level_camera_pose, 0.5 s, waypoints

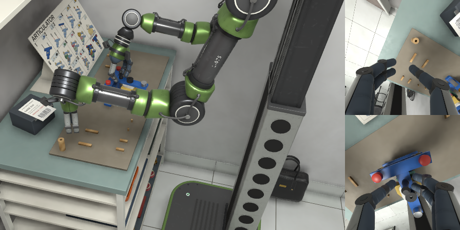R -137 953 1231, -1 100 2, 56 -1 83, 33, tips 0 -22 145, 12 29 147, -12 26 147. L -256 915 908, 0 100 0, -19 0 98, 27, tips 0 23 146, 12 -21 147, -12 -21 146. Base. Camera 1947, 5 68 73, 100 -8 0
R466738558499600502556499583033t500500500i500500500m500500500 L436729477500600500481500598027t500500500i500500500m500500500 B500500500

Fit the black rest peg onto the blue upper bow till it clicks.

R464728557499600502555499583027i500493500m500496500 Lt500501500
